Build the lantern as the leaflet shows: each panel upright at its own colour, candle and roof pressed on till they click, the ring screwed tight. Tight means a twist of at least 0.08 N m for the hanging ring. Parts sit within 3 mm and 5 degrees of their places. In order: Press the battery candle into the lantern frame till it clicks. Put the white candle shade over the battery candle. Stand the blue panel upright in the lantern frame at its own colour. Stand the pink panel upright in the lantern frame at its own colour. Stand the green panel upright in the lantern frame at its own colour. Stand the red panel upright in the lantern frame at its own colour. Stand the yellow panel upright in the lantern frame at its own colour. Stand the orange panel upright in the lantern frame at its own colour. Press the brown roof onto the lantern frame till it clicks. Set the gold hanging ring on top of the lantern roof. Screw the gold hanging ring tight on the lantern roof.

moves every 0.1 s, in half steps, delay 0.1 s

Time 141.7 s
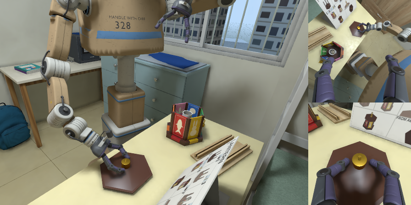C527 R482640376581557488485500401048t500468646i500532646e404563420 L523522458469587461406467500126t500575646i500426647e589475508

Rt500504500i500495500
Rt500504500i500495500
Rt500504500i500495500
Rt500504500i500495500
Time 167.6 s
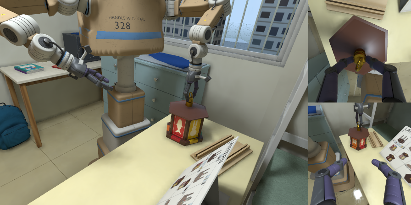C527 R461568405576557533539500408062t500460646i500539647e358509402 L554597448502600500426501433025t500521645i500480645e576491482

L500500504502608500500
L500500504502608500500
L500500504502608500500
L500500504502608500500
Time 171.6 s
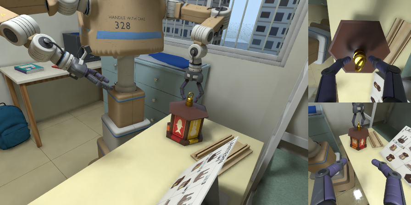C527 R461568405575557532539500408062t500460646i500539647e358509402 L554597448501600500590499456044t500530646i500470647e581503487

L500496502498390500500e498496498
L502498504498392500500
L500498504498390500500e498500498
L500498504498390502500e498496496
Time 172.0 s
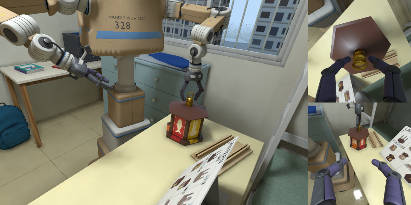C527 R461568405576557533539500408062t500460646i500539647e358509402 L554597448502600500594498533044t500530646i500470647e581503487

L500498502498388502500
L500498502498390500500e498498498
L502498504498388500500
L500498504498390500500e498502498
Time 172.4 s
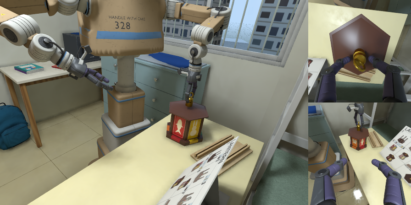C527 R461568405576557533539500408062t500460646i500539647e358509402 L554597448502600500543499590044t500530646i500470647e581503487

L500498504498388500500e498500498
L500496502498388500500
L500498502498390500500e500512502
L502498504498412500500
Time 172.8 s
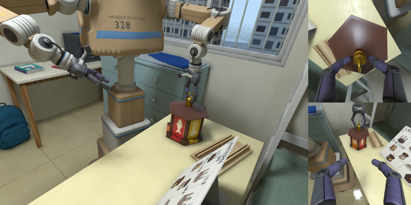C527 R461568405576557533539500408062t500460646i500539647e358508402 L554597448502600500465501594044t500530646i500470647e581504487

L502498504498456500500
hold
hold
L500498502500500500500
hold
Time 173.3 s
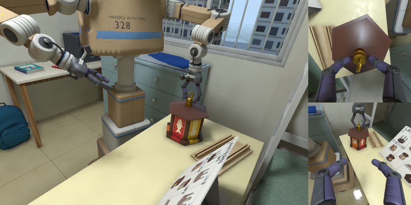C527 R461568405576557533539500408062t500460646i500539647e358509402 L554597448502600500439501580044t500530646i500470647e581506488

hold
L500496504t500494500i500505500
L500494504
Lt500494500i500505500
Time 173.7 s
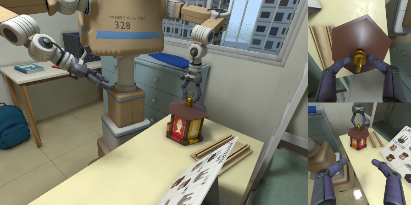C527 R461568405576557533539500408062t500460646i500539647e358509402 L554597448502600500439501579039t500527646i500472647e581506487

L500494502t500494500i500505500
Lt500494500i500505500
L498496502500502500500t500494500i500505500
L500498502500516500500t500500499i500505500
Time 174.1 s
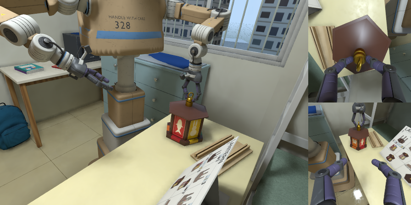C527 R461568405576557533539500408062t500460646i500539647e358509402 L554596448502600500439501579028t500522647i500478647e581505487

L500498502500534500500t500496499i500505499
L500498502500566500500t500491497i500511496
L500498504502594500500t500486495i500516493e498482496
L500498504502606500500t500485495i500518493
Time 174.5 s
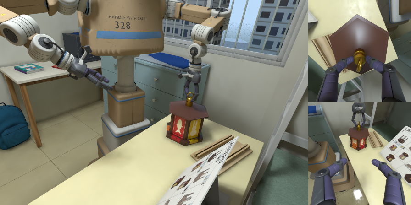C527 R461568405576557533539500408062t500460646i500539647e358509402 L553596448502600500470501595025t500521647i500479647e581504487

L500496502502610500500
L500496502502608500500e494480494
L500496502502608500500
L500496502502610500500
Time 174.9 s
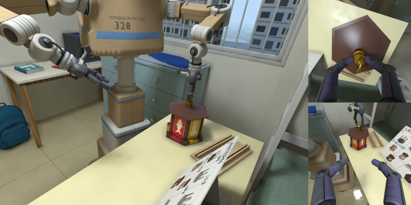C527 R461568405575557533539500408062t500460646i500539647e358509402 L554596448502600500546499589024t500520646i500480646e580501486

L500496502502612500500e492478490
L500496502500612500500
L498496502500610500500
L498496502502608500500e490478490
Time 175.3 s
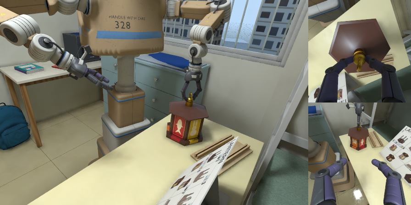C527 R461568405576557533539500408062t500460646i500539647e358508402 L554597448502600499596499528024t500520646i500480646e579496484

L498496502502610500500
L498496502502612500500
L498496502502610500500
L500496502502610500500e496492496
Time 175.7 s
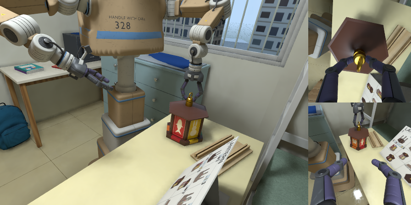C527 R461568405575557533539500408062t500460646i500539647e358509402 L554597448501600500588499452024t500520646i500480646e577492483

L498496504500612500500
L498496504500610500500e500498500
L498496504502610500500
L498496504502608500500e498504498
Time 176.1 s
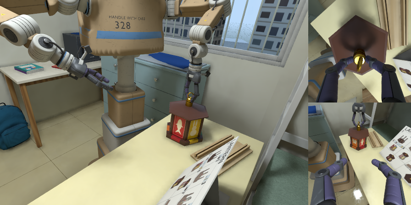C527 R461568405576557533539500408062t500460646i500539647e358508402 L554597448501600500527499404024t500520646i500480646e577491482

L498496504500610500500
L500496504500610500500e502504502
L500496504502610500500
L500496504502608500500e498502498
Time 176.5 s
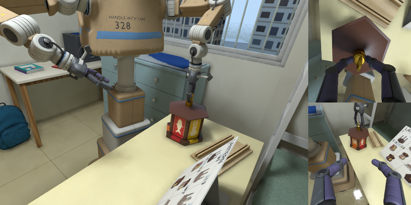C527 R461568405576557533539500408062t500460646i500539647e358509402 L554597448501600500450500413024t500520646i500479646e576491482

L500496504502610500500e498498498
L500496504500612500500e500504500
L500496504500612500500e500502500
L500496504502610500500
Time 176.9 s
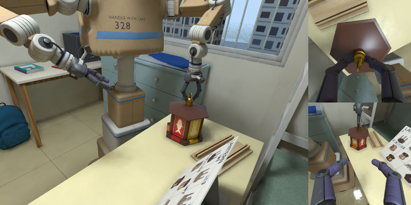C527 R461568405576557533539500408062t500460646i500539647e358508402 L553597448501600500401501484024t500520646i500479647e576491482

L500496504502610500500
L500496504502612500500
L502496502500602500500
L502496502500566500500
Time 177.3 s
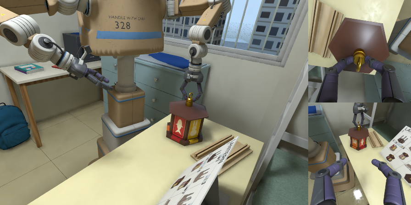C527 R461568405576557533539500408062t500460646i500539647e358509402 L553597448501600500414501551024t500520646i500479647e575488481

hold
L500496502500504500500
hold
Lt500490496i500514495
Lt500497499i500505499
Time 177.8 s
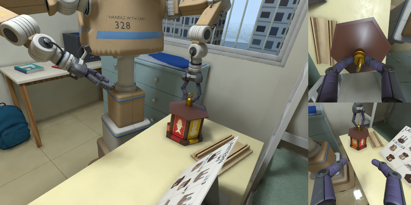C527 R461568405576557533539500408062t500460646i500539647e358509402 L553597448501600500426501567026t500521647i500479647e574487480

Lt500501500i500499500
Lt500503500i500497500
Lt500504500i500495500
Lt500511499i500490499
Lt500509500i500493500
Lt500505500i500496500
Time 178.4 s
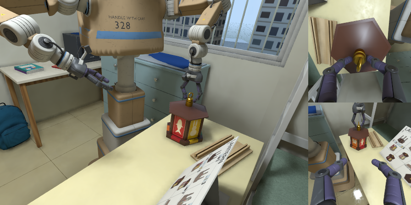C527 R461568405576557533539500408062t500460646i500539647e358509402 L553596448501600500426501567041t500529646i500472647e574487480

hold
hold
L502498504500498500500
L502498504500484500500
L500496504498464500500
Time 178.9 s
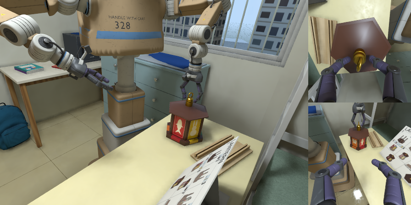C527 R461568405576557533539500408062t500460646i500539647e358509402 L554596448501600500425501566045t500531646i500469647e574487480

L500496502498434500500
L500498502498406500500
L500498502498394500500
L500498504498392500500
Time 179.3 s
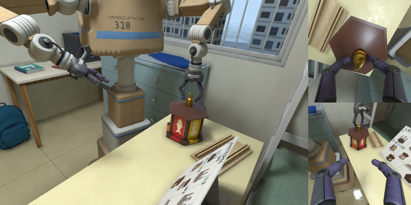C527 R461568405576557533539500408062t500460646i500539647e358509402 L553596448501600500402501519045t500531646i500469647e576489482

L500498504498392500500
L500498504498388500500
L500498502498390500500e506518504
L500498502498392500500
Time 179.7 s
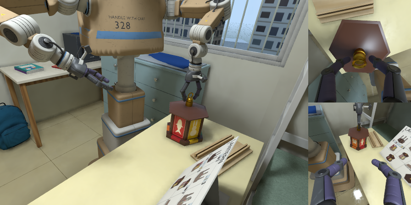C527 R461568405576557533539500408062t500460646i500539647e358509402 L553596448501600500418501443045t500531646i500469647e578494484

L500498502498390500500
L500498504498390500500
L500498504498390500500
L500498504498388500500
